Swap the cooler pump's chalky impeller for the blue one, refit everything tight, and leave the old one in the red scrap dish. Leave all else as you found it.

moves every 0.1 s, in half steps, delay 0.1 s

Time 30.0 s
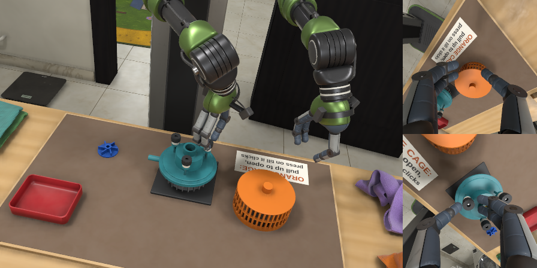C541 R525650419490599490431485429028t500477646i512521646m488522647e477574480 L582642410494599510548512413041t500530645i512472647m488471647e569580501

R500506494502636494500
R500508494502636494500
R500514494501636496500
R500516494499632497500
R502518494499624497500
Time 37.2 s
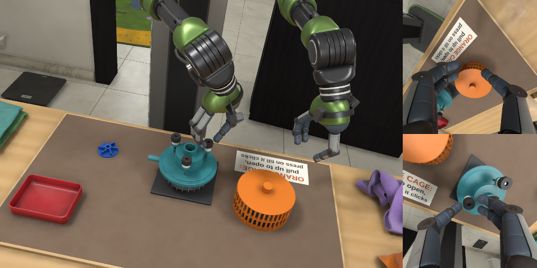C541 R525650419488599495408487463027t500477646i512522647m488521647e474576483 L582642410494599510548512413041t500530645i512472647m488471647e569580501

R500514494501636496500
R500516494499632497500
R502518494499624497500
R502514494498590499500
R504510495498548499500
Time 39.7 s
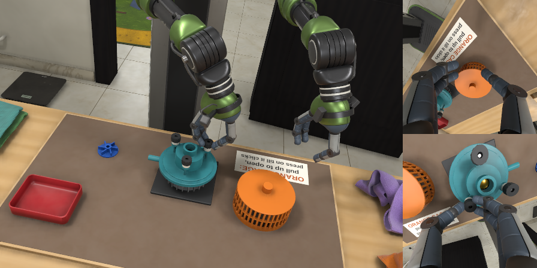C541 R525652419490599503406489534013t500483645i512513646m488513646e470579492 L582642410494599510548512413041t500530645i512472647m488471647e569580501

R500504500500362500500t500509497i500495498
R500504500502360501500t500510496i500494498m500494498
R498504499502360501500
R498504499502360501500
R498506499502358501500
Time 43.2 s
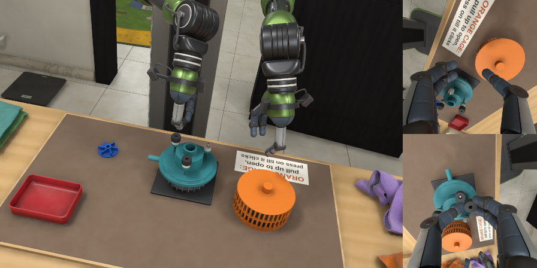C541 R504644428503600509523490597013t500484645i512513646m488514646e462582505 L552644415497599510529511405044t500531645i512470647m488470647e565581505

R368538558499512502500 L355514519500528500500
R373556556499514502500 L356514517499528502500
R377572555499516502500t500507498m500494498 L360514518499528502500
R382580554499516502500t500506498i500495498m500495498 L371512515499526502500
R382582554499516502500t500507498m500494498 L389510513499522502500
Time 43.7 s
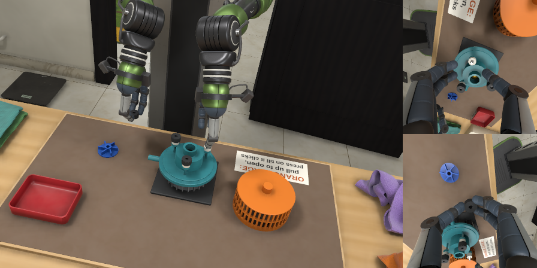C541 R474654441504600509533491594012t500484645i512513646m488513646e452581527 L520646419500600510508510401045t500531645i512470647m488470647e558580504

R384580553499516502500t500508497i500494498m500493498 L420508508501516503500
R392580549497516501500t500509497 L450508505501510503500
R416578538497512503500 L475506500
R446572525499508504500 L488506498
R474560510i500493498 L497504497500500500500
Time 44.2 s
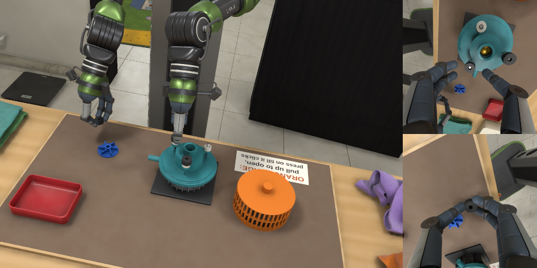C541 R451671452504600507543492590012t500484645i512513646m488514646e457579538 L505646422500599510498510401045t500531645i512470647m488470647e553578501

R491548501t500507498i500494498 L499504496
R499530497t500505498i500495498m500495498
R501516498500500500500
Rm500494498
R502508501t500506499i500493498m500492498
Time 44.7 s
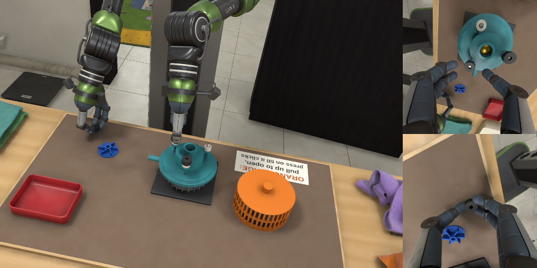C541 R448678453503600507544492589012t500485644i512514646m488514646e459580535 L505646422500600510498510401045t500531645i512470647m488470647e552578500

Rt500507498m500492497
Rm500491497
Ri500492497
Rt500506499i500494498m500494498 L499508496t500496500i500504500m500505500
Rt500502499i500498499m500498499 L499524497t500488500i500512500m500513500
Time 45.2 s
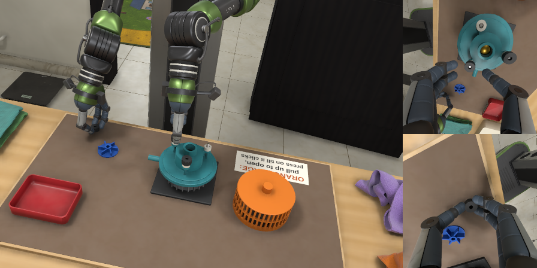C541 R448677453503600507544493589012t500485645i512513647m488514646e459580536 L505646422500600510498510401044t500531645i512470647m488470647e552578500

Rt500499500i500501500m500501500 L499538497t500488500i500512500
Rt500498500i500502500m500502500 L499540497t500488500i500512500m500513500
R503506499t500496500i500503500m500503500 L499532496t500494500i500505500m500502499
R503494499t500495501i500504500m500504500 Lt500494498i500505498m500506498
R503478499500502500500t500484501i500514499m500513499 Lt500487494i500510496m500512495
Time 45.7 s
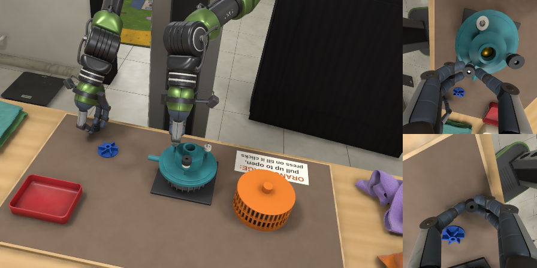C541 R449678453503600507544492589017t500483644i512516647m488517647e459580536 L505652422500599510498510401017t500517646i512483647m488483647e552578500

R501460496500514500500i500513500m500512500 Lt500480490i500516493m500519493
R502448494503530499500t500492501i500509500m500508500 Lt500480491i500516494m500519493
R501452490505562497500 Lt500481491
R500462485506592496500t500501500 Lm500517493
R500472481504616495500
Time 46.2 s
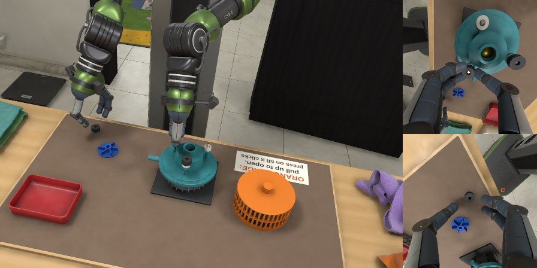C541 R449668452507600507565490575041t500470646i512528647m488528647e458579538 L505653422500600510498510401011t500515644i512487645m488486646e552578499

R499478479504626495500 L501506496500496500500
R499480479504628493500 L501506496500468500500
R500480479504628489500 L501506496502434501500
R500480481500628485500 L503504497502402501500
R500480481497628482500 L503504499500382500500
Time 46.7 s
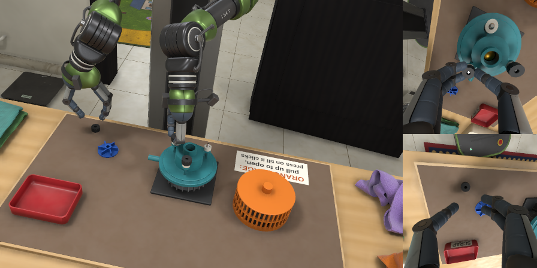C541 R449662448517599497598483489040t500471645i512528647m488528647e457581527 L505653422497599510523511403011t500515644i512487645m488486646e550577498

R499480483493628483500 L503506499498370499500
R501480484488628484500 L501506498499366497500
R503480484489628490500 L501506498501366498500
R504480482488628492500 L499506497500368500500
R504480480489628496500 L499506497502368501500
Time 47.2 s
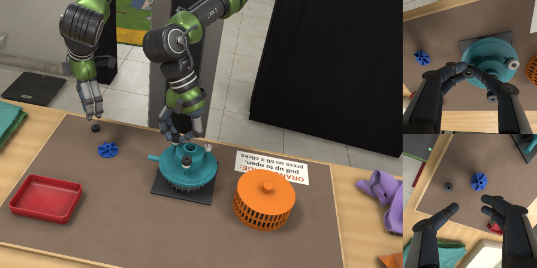C541 R449656444513595472542469414041t500471645i512528647m488528647e459582524 L506653422490599503594510468011t500514644i512487645m488486646e543573490

R504480480490628497500 L499506496502368501500
R503480478498628499500 L497506495502366501500
R503480478503630497500 L496506494502366501500
R504480476508630496500 L496506494502366501500
R503480478509628492500 L496508492502368501500
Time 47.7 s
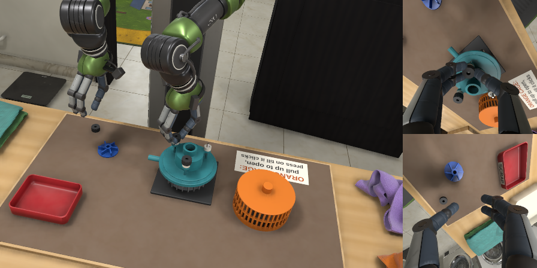C541 R449651440482594471450466420041t500471645i512528647m488528647e458582523 L505653423492599492576511564011t500514644i512487645m488486646e539567480

R502480475507628490500 L496506492501368503500
R501480477507628485500 L496506492501366503500
R499480477504630480500 L496506492501366503500
R500480479501628477500 L497506491501366503500
R500480479498618480500 L499506491499366502500
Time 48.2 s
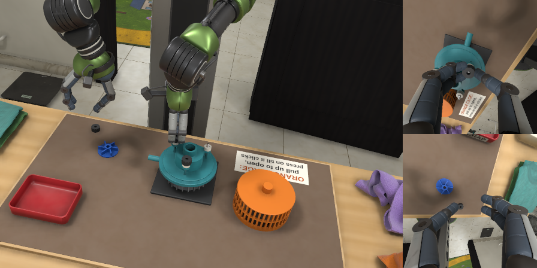C541 R448645436477597499403477499041t500471645i512528647m488528647e458582516 L505653423503599490484511598011t500515644i512487645m488486646e543567478

R501482484497602484500 L499504491499364504500
R502488486495576488500 L501504492499364504500
R501494490496552492500 L501504492499366504500
R502500494497528497500 L501504492499366502500
L502504492497366501500
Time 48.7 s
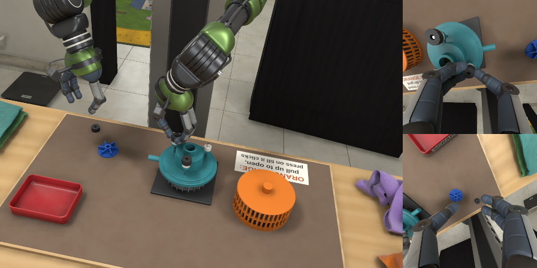C541 R448642433491599508420488559041t500471645i512528647m488528647e459582518 L504653422511599497408511537011t500515644i512487645m488487646e550573487

L502504492497364501500
L502504492497372503500
L502504494497412503500
L502504494497456503500
hold
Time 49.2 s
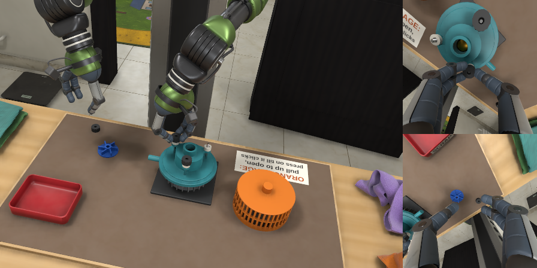C541 R448642433491599507422488562041t500471645i512528647m488528647e459582519 L504653422509599506413511452011t500515644i512487645m488487646e554578497

hold
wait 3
R503502499
R504502499
hold
hold
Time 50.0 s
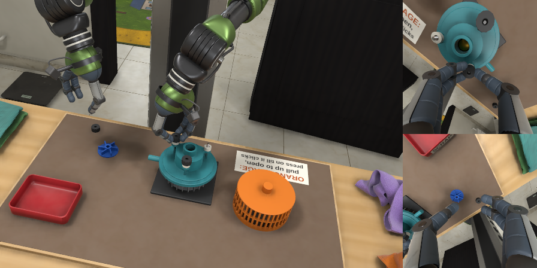C541 R449642433491599507422488561041t500471645i512528647m488528647e459582519 L504653422509599506415511449011t500515644i512488645m488487646e554578498

hold
Lt500486494i500511495m500512495
Lt500495499i500504499m500504499
L501504496498502499500t500501500i500499500m500499500
L501504496500506500500t500502500i500498500m500498500
L499502496500520500500t500503500i500497500m500497500
L499496496500538500500t500503500i500496500m500496500
L501492498500574500500t500506500i500492500m500492500
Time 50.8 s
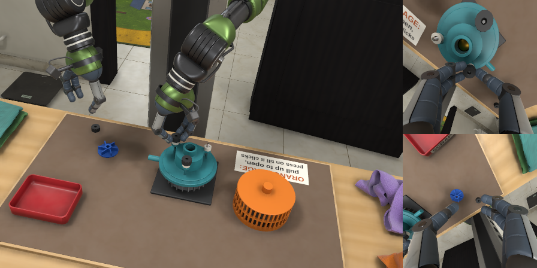C541 R449642433491599507422488561041t500471645i512528647m488528647e459582519 L504652422509599505412511453016t500518644i512485646m488484646e554578498

L501492498501606498500m500494500
L501496498501628498500t500503501i500495501
L499500497500634500500t500501501
L499504497500636500500
L501506498501636498500
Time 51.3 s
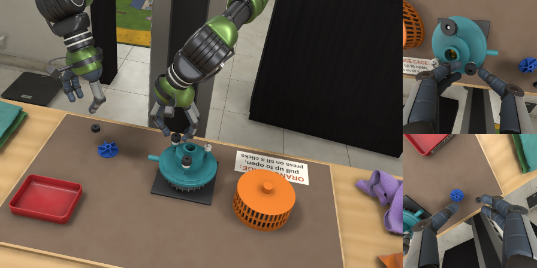C541 R449642433491599507422488561041t500471645i512528647m488528647e459582519 L505650422511599496405512529029t500524645i512477646m488477646e552575491

L501506498499638497500
L501504498497636497500
L501504496497636497500
L503504497496636499500
L504506495498636499500
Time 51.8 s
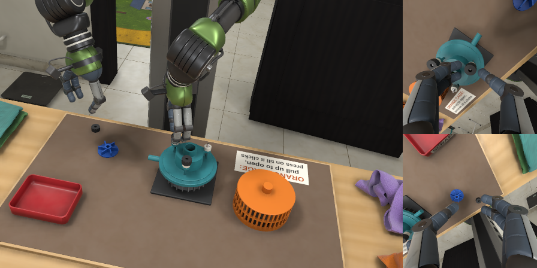C541 R449642433491599507422488561041t500471645i512528647m488528647e459582520 L505650423503599485479515597030t500524645i512477647m488477646e546570483

L504506495500636500500
L502506494501636498500
L502506494501636498500
L500506494501636496500
L501504492502636494500
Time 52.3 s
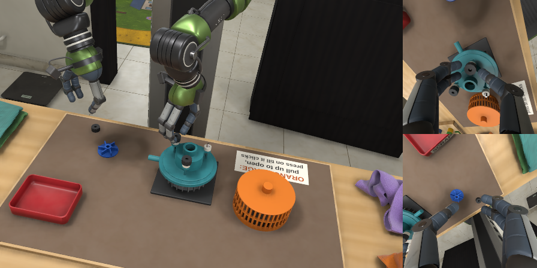C541 R449642433491599507422488561041t500471645i512528647m488528647e459582520 L505650422488599489574517565030t500524645i512477647m488477646e543570483

L500504494502638494500
L502506494500638494500
L499506496500636494500
L500506494497636495500
L500508494497636497500
